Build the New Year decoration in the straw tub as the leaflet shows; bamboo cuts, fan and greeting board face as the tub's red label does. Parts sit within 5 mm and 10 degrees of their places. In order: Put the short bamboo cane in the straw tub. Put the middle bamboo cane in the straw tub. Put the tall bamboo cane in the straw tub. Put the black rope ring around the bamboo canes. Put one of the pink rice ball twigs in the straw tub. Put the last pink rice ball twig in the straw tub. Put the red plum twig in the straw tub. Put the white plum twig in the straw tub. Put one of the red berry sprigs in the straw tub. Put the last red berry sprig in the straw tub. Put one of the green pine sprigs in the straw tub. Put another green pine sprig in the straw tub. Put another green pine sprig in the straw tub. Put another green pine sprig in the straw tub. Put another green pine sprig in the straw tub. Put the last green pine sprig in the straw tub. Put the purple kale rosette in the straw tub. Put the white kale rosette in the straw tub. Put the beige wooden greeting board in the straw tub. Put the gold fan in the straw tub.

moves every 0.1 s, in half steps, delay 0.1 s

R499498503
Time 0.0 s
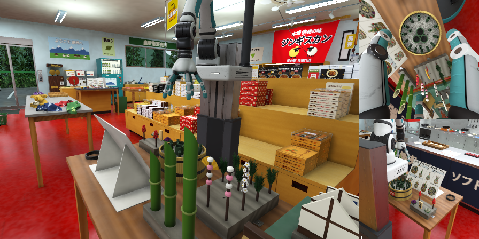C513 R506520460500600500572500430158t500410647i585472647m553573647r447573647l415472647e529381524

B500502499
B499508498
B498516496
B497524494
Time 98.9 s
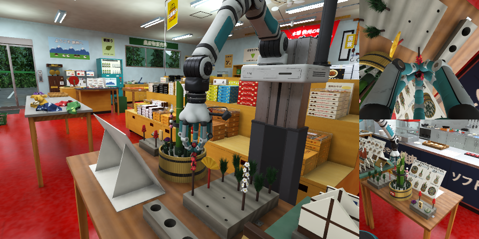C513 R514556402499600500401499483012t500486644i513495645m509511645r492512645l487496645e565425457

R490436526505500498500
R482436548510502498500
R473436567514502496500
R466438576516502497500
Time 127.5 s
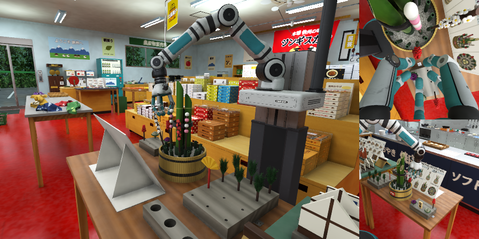C513 R481547499515598483421522558038t500473647i525492646m516521647r484522647l475492646e557429514

R445518577510500507500
R448520578510498507500
R448520578508498507500m501501500l499500500
R447522577508500507500i501500500
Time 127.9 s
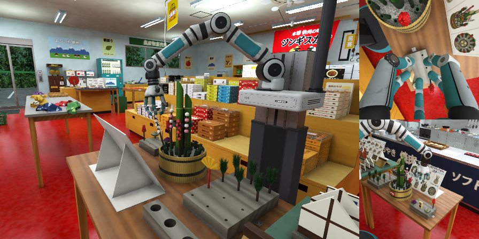C513 R469551516511599489420515558041t500471647i527491646m517523647r484523647l473491647e550437520

R447522577508500507500
R449524576509500509500
R451528577509500509500
R455530571509500509500
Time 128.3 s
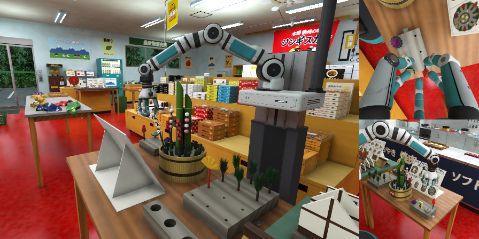C513 R456556534506600494419508558041t500471647i528491646m517523647r484523647l473491647e543448526

R461534559508498507500
R472536541505498506500
R487534521504500505500
R497524508
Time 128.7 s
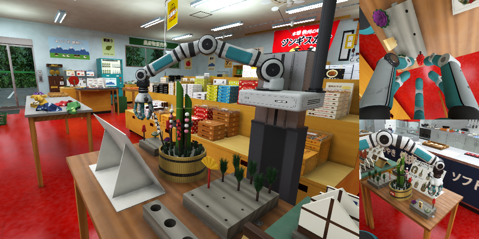C513 R447564547501600499419502558041t500471647i528491646m517523647r484523647l473491647e539460531

R501510502
R503500501
hold
hold
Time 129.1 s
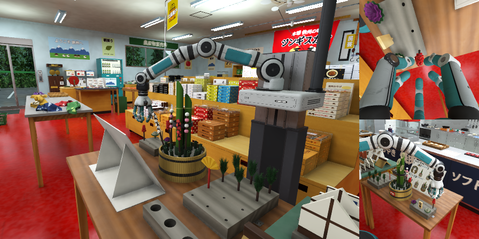C513 R446568548500600500419500558041t500471647i528491646m517523647r484523647l473491647e538463532

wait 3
R503496497
hold
hold
R503498501
R503500501
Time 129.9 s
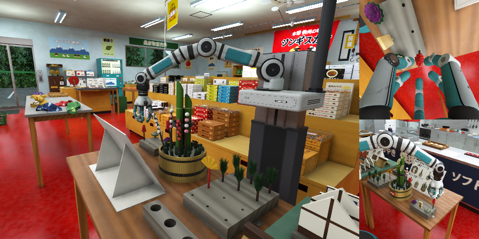C513 R446568548500600500419500558041t500471647i528491646m517523647r484523647l473491647e538462532

R503512501
R502528499
R502540499
R502542499t500501500i499500500m499499500r501498500l502501500
